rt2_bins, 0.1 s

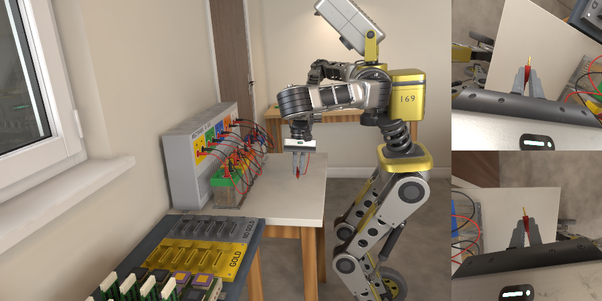R 304 -247 134, 15 -36 -92, -97 -25 -6, 11. L 300 193 108, 9 21 -97, 98 15 12, 11. Base. Camera 144 1418 579, 31 -91 -29, -95 -29 -11

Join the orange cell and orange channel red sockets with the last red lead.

0 137 133 136 130 126 139 254 136 122 134 117 121 135 255 128 128 128
